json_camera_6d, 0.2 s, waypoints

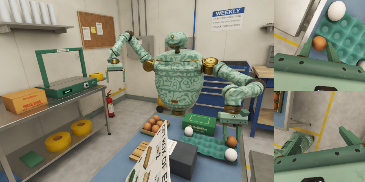R -156 -77 1087, 5 100 -2, -100 5 6, 110. L 441 223 688, -3 100 -1, -96 -3 27, 41. Base. Camera 501, -6 -95 -31
{"right": {"position": [-0.156, -0.077, 1.087], "rotation": [-0.065, -0.021, -0.998, -0.997, 0.049, 0.064], "gripper": 0.110}, "left": {"position": [0.441, 0.223, 0.688], "rotation": [-0.274, -0.020, -0.962, -0.961, -0.029, 0.274], "gripper": 0.041}, "base": [0.000, 0.000, 0.000]}

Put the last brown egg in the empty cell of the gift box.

{"right": {"position": [-0.156, -0.077, 1.087], "rotation": [-0.065, -0.021, -0.998, -0.997, 0.049, 0.064], "gripper": 0.110}, "left": {"position": [0.441, 0.214, 0.686], "rotation": [-0.274, -0.022, -0.961, -0.961, -0.029, 0.275], "gripper": 0.039}, "base": [0.000, 0.000, 0.000]}
